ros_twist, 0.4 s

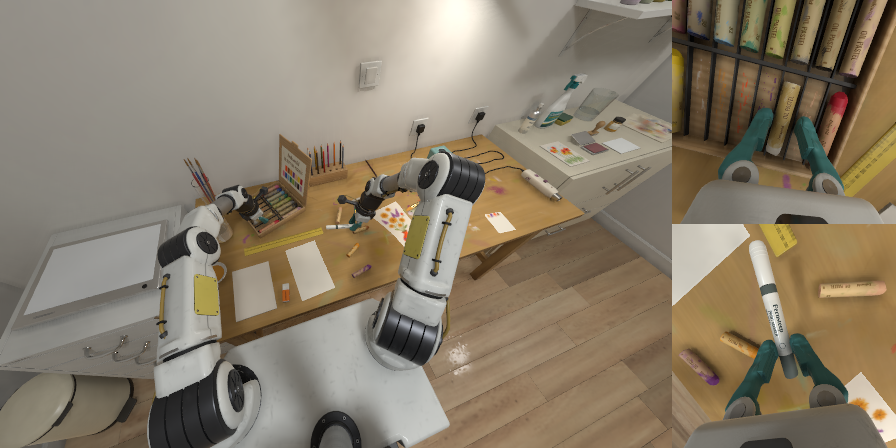R 469 -253 830, 9 33 -94, 96 -27 0, 14. L 655 74 789, 22 -24 -94, -93 -35 -12, 25. Camera 14 -25 1513, 56 -20 -80, -33 -94 0

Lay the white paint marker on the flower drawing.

right_twist: {linear: {x: 0.000, y: 0.000, z: 0.000}, angular: {x: 0.00, y: 0.00, z: 0.00}}
right_gripper: {position: 0.000}
left_twist: {linear: {x: -0.008, y: -0.011, z: 0.085}, angular: {x: -0.01, y: 0.01, z: -0.02}}
left_gripper: {position: 0.038}
